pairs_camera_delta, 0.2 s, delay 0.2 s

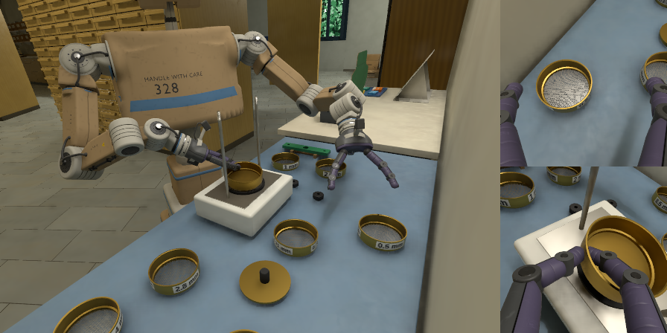R -43 -3 795, 87 34 34, 25 30 -92, 0, tips 0 -6 144, 0 6 146. L 271 42 658, 0 88 -48, -100 3 5, 126, tips 0 75 146, 0 -74 147. Base. Camera 461, -6 -89 -44

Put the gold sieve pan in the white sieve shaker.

R: position x=+2 y=+9 z=+1 rotation rx=-0.1 ry=+0.1 rz=-0.1 grip=+1 thumb thumb_x=+0 thumb_y=+24 thumb_z=-15 index index_x=+0 index_y=-41 index_z=-32 | L: position x=+0 y=+0 z=+0 rotation rx=+0.0 ry=+0.0 rz=-0.1 | base forward=+0 left=+0 turn_left=+0.0
